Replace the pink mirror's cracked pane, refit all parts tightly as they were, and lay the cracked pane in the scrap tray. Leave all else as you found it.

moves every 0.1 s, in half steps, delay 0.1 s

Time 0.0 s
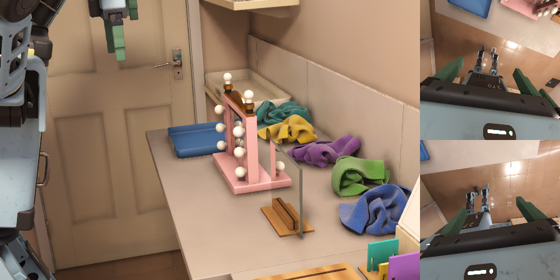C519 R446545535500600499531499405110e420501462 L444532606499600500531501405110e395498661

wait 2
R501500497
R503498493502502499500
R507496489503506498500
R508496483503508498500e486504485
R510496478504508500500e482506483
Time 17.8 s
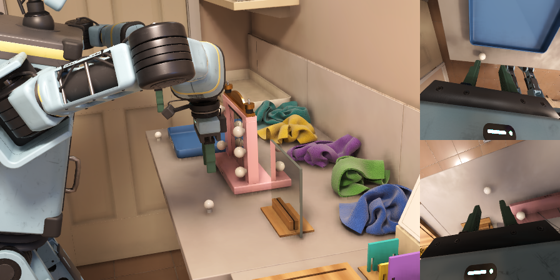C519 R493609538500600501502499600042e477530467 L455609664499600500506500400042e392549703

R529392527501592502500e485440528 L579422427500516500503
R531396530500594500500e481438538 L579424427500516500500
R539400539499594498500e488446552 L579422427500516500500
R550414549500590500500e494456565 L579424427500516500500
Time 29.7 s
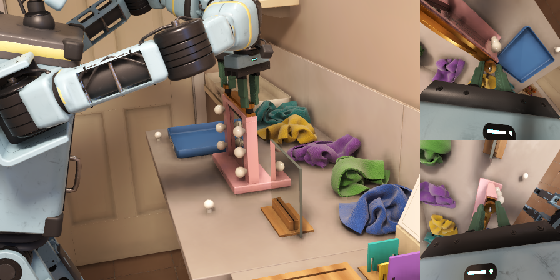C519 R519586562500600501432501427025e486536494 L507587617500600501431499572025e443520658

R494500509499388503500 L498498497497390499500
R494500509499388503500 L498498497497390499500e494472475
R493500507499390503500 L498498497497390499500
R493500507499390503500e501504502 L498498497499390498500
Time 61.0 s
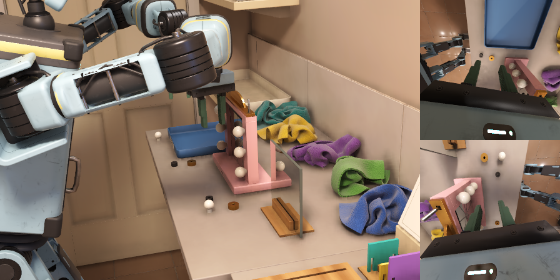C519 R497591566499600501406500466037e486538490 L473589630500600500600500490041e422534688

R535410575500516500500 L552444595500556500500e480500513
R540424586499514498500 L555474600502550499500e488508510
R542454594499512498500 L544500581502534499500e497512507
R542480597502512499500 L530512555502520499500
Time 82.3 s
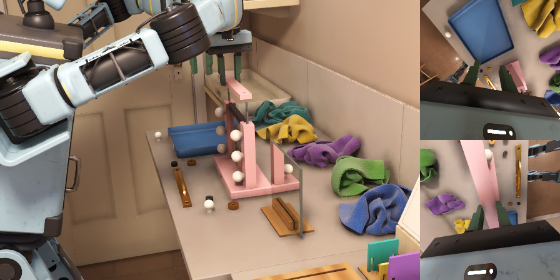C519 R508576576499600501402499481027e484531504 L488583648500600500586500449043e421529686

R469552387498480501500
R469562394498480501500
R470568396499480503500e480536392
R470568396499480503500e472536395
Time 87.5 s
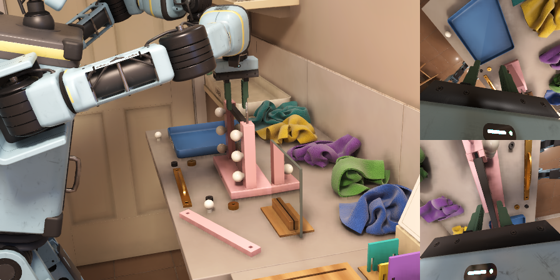C519 R512594582498600501401498485030e486542510 L488583648500600500586500449043e421529686

hold
R500500500
hold
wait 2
R500500500500500500470
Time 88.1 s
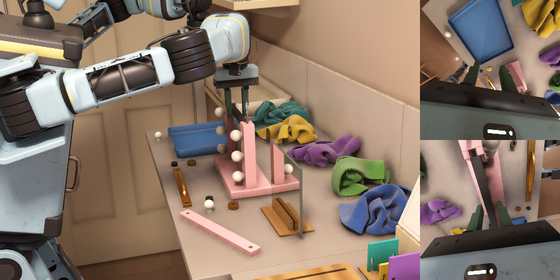C519 R512598582498600501401498485030e487543510 L488583648500600500586500449043e421529686

hold
hold
hold
R500490500
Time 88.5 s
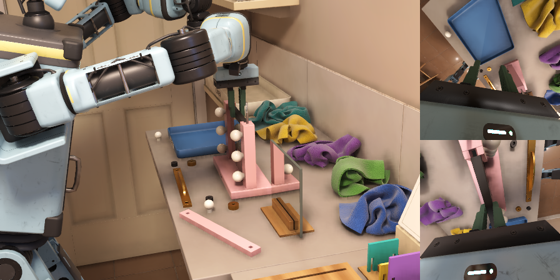C519 R512598582498600501401498485014e487543510 L488583648500600500586500449043e421529686

R500472500
R493458500
R480452498
R451464498
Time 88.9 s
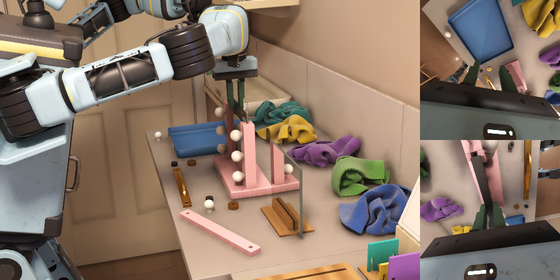C519 R510590582498600501401499485014e486539510 L488583648500600500586500449043e421529686

R412486499
R397520501
R404556501
R426588502
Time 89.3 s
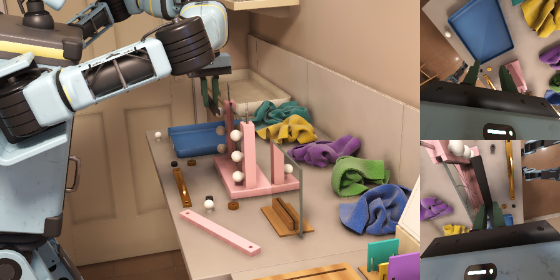C519 R490593582499600501401499485014e486538506 L488583648500600500586500449043e421529686

R452610502e509542504
R473618503
R485620502
R491620501502500499500
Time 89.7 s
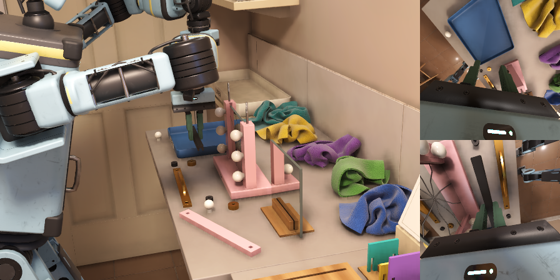C519 R483615583498600501401498485014e487546507 L488583648500600500586500449043e421529686

R497612499
R500590500
R500564500
R500540500
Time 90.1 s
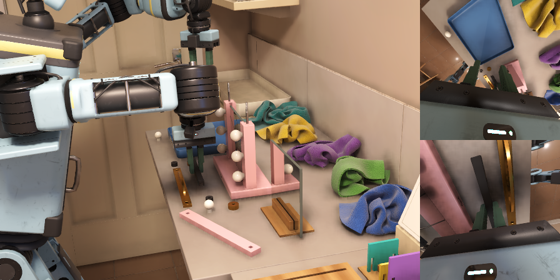C519 R482639583499600501401499485014e488561510 L488583648500600500586500449043e421529686

R500524500
R500514500
hold
hold
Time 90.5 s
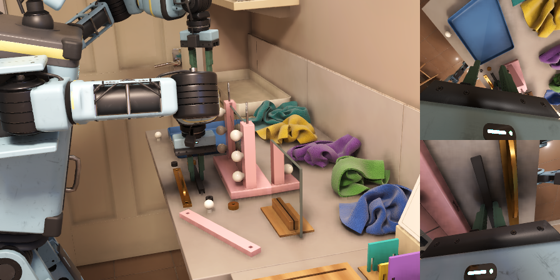C519 R482642583499600501401499486014e488563510 L488582648500600500586500449043e421529686

hold
hold
R502506499500498500516
hold
hold
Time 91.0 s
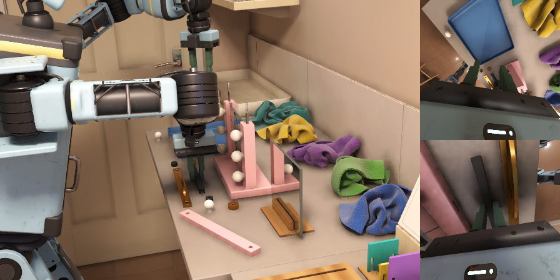C519 R482643583498600501401499485022e488563510 L488583648500600500586500449043e421529686

hold
R503484501 L505490490500496500500
R504450500 L511470472500488500500
R504414495500496500500e502444485 L521462442500482500494
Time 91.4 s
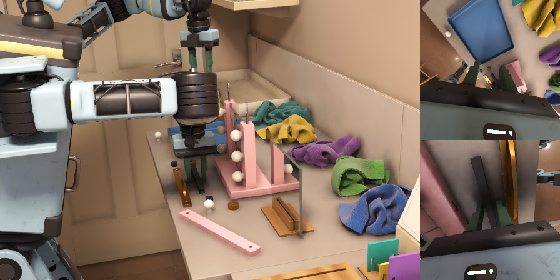C519 R482641583499600501401499485030e488563510 L488582647500600500587500450043e422528686

R505394482500490500500 L530476413500476500500
R512390466500482500505 L537492394500470500488e561474428
R523396446500476500500 L540498387500466500500e559474421
R530408427499474503504 L540500387500466500481e557480415
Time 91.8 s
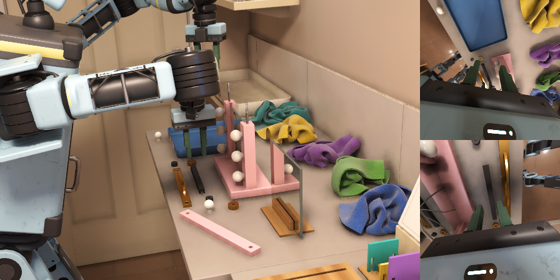C519 R483620579499600501403499477034e488550504 L494576630500600500594500467043e432523674

R536420414499474503500 L540502387500466500500e557490410
R538426410500472500504 L540500387499466498500e552494406
R538432406498470501500 L540504390499466498500e548502404
R539430407498472501500 L537504394499468498500e540504402
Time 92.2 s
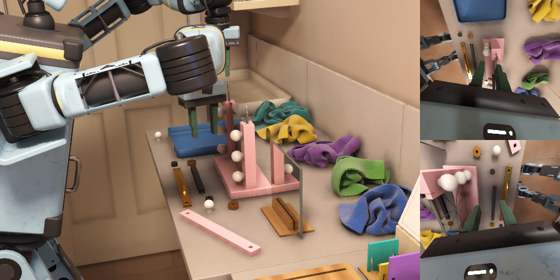C519 R491601561498600502410499457042e486542484 L503577605499600501600501493024e444520654

R539434407500472500500 L536518402498472501500e535514405
R541440403500472500500 L528528424500480500500
R542450398498472501500 L516538457499488498500
R542464398498474501500 L507532484499494498500
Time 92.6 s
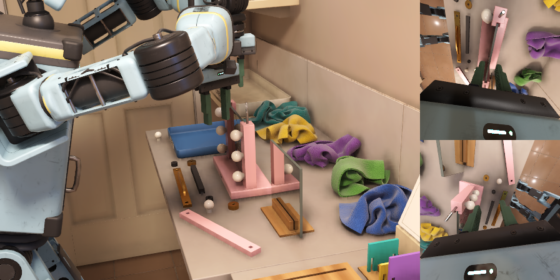C519 R501585537498600502423500437042e477539462 L511581583499600501599501515024e453524632

R541482399499478498500
R535500412499484498500
R526512436498490501500e479508466 L500500500
R515512464
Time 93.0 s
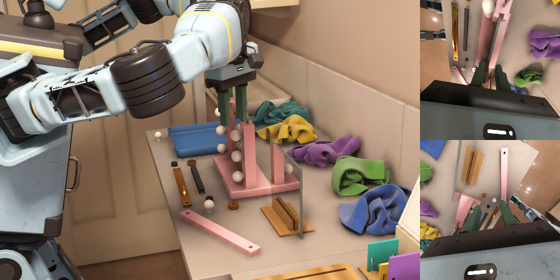C519 R508583517499600502433500426042e471542450 L511584582500600500599500517024e453524632

R506506487
hold
hold
hold
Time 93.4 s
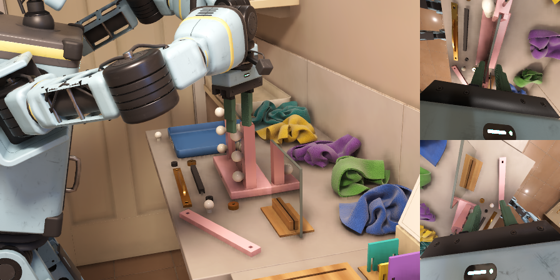C519 R510584513498600501434500425042e470542449 L512584582500600500599500516024e453524632

hold
L500524504
L501550506
L501568506
L501568502
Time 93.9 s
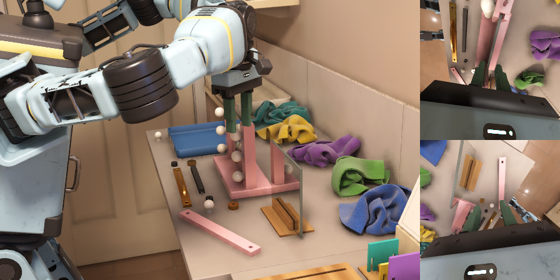C519 R510584513498600501434500425042e471542449 L512590583500600500599500517024e454527633

L498558501
L498544501
L500522500
hold
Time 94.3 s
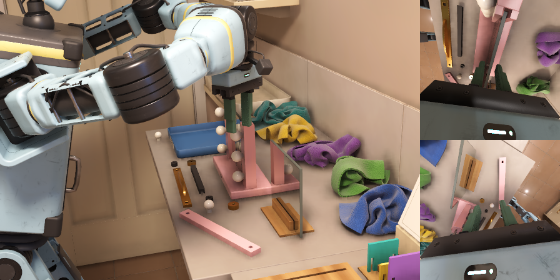C519 R510584513498600501434500425042e471542449 L512602583500600500599500517024e456532635

L500500500
L500500500
L500500500500500500476
hold
hold
